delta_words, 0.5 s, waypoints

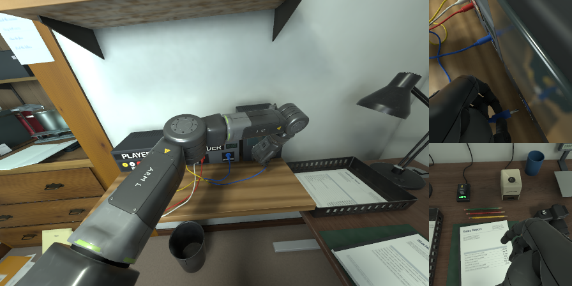R 438 244 78, -15 82 55, 86 38 -33, 50, tips 15 2 125, 15 91 125, 7 43 74, -10 40 66, -21 39 60. L 178 373 475, 36 88 32, 93 -37 -2, 0, tips 18 -36 106, 18 -57 108, 6 -45 63, -10 -42 56, -22 -42 51. Base. Head 33 22. Camera 407, -5 50 87, 100 9 0

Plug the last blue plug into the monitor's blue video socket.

R left 1 tipaway 0 close 1t500500500i500499500m500500500r500500500l500500500 L right 3 down 1 away 6 ccw 6 close 1t501493497i501507497m500500501r500501501l501501501 B500500500
